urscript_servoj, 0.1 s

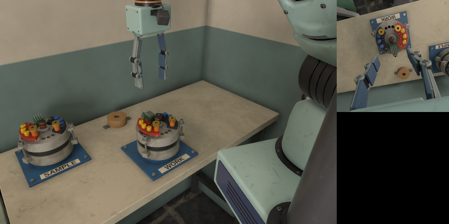R joints -86 37 -75 110 39 65 150, 407 212 250, 0 0 -100, -42 91 0, 70. Torso joints 376. Base. Camera -203 349 513, 82 -25 -52, -29 -96 0
servoj([-1.4992, 0.6385, -1.3092, 1.9264, 0.6881, 1.1351, 2.6210])
rq_move(125)
set_torso([0.376])
set_base([0.000, 0.000, 0.0000])

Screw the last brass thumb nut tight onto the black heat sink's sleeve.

halt
